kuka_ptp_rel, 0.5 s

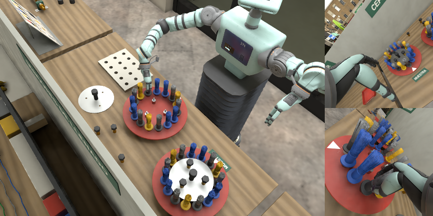R joints 37 55 -33 97 102 -74 -7, 485 -223 119, 1 1 -100, 50 86 1, 17, tips 14 25 104, 20 54 104, 4 55 104. L joints -6 102 46 109 133 -106 60, 357 421 459, 0 0 -100, -100 0 0, 81, tips 13 10 103, 18 -89 104, 3 -90 105. Torso joints 339. Base. Camera 1099 582 1291, -40 -44 -80, -78 63 4

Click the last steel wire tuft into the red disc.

R: PTP_REL {A1 0.88, A2 1.33, A3 0.94, A4 2.24, A5 1.29, A6 -1.88, A7 2.69}
R: GRIP(1.7)
L: PTP_REL {A1 0.03, A2 -0.86, A3 0.84, A4 0.49, A5 0.26, A6 -1.21, A7 0.64}
